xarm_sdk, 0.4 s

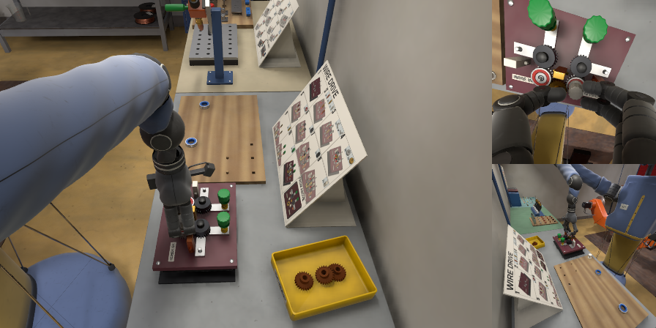R 581 -256 103, 0 0 -100, -6 -100 0, 24, tips 0 -24 158, 15 22 160, -15 22 161. Base. Camera 590 -725 730, 21 67 -71, 96 -29 1
arm.set_servo_cartesian([580.9, -255.6, 102.5, -179.9, 0.1, -3.5])
arm.set_gripper_position(131)
arm.move_thumb(0.0, -24.0, 158.1)
arm.move_index(15.2, 22.0, 160.1)
arm.move_middle(-15.2, 22.0, 160.6)
base.move(0.0, 0.0, 0.0)

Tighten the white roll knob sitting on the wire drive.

arm.set_servo_cartesian([579.6, -255.7, 102.8, -179.8, 0.2, 28.1])
arm.set_gripper_position(53)
arm.move_thumb(0.0, -17.7, 158.6)
arm.move_index(15.2, 14.7, 160.2)
arm.move_middle(-15.2, 15.1, 160.7)
